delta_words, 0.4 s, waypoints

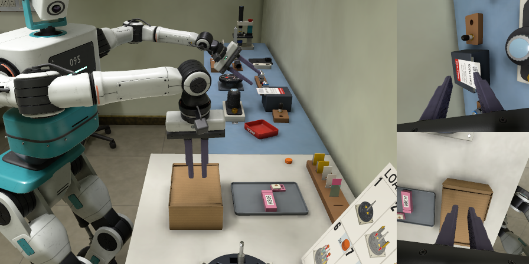R 0 519 839, 3 98 18, -100 4 -1, 20. L 236 537 1624, 81 58 0, -58 81 -5, 44. Base. Camera 680, 0 44 90, 100 0 0

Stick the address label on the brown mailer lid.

R right 0 close 1 L right 2 down 2 away 20 tipaway 2 cw 2 tipright 1 B500500500
